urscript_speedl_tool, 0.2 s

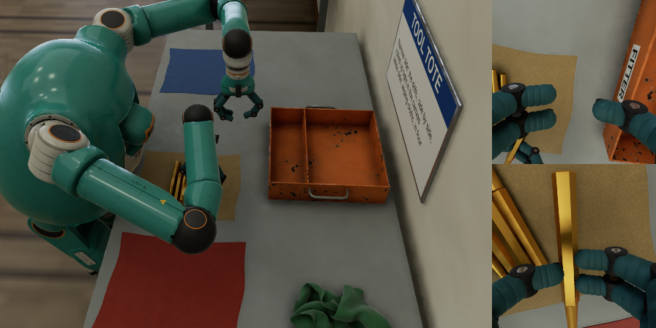R -114 970 870, 0 100 -1, 92 0 -39, 8, tips 0 -17 129, 12 9 131, -12 8 131. L -22 869 1037, 0 100 0, 100 0 4, 28, tips 0 24 130, 12 -22 131, -12 -22 131. Base. Camera 1022, 0 71 70, 100 0 0

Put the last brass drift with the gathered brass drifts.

speedl(in_tool([0.045, -0.102, -0.001, 0.01, 0.04, -0.45]), a=5) # right
rq_move(255) # right
set_thumb([0.000, 0.000, 0.000]) # right
set_index([0.000, 0.000, 0.000]) # right
set_middle([0.000, 0.000, 0.000]) # right
speedl(in_tool([0.000, 0.000, 0.000, 0.00, 0.00, 0.00]), a=5) # left
rq_move(197) # left
set_thumb([0.000, 0.000, 0.000]) # left
set_index([0.000, 0.000, 0.000]) # left
set_middle([0.000, 0.000, 0.000]) # left
set_base([0.000, 0.000, 0.00])
